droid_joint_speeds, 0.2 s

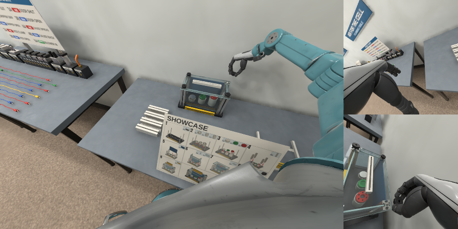R joints 85 66 -77 53 102 -56 -29, 567 -566 1017, 0 0 -100, 98 17 0, 18, tips 15 29 124, 25 60 125, 6 64 125. L joints 67 70 -18 118 77 -105 34, 423 377 1213, 0 0 -100, -100 0 0, 96, tips 15 12 123, 21 -106 124, 4 -106 125. Torso joints 341. Base. Head -20 52. Camera 127 -25 1390, 58 -21 -79, -34 -94 0

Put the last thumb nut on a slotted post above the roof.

[-0.06, -0.06, 0.01, -0.07, 0.03, 0.04, -0.06, 0.97, 0.000, 0.000, 0.000, 0.000, 0.000, 0.000, 0.000, 0.000, 0.000, 0.00, 0.00, 0.00, 0.00, 0.00, 0.00, 0.00, 0.00, 0.000, 0.000, 0.000, 0.000, 0.000, 0.000, 0.000, 0.000, 0.000, 0.000, 0.002, 0.000, 0.00, 0.00, 0.00]
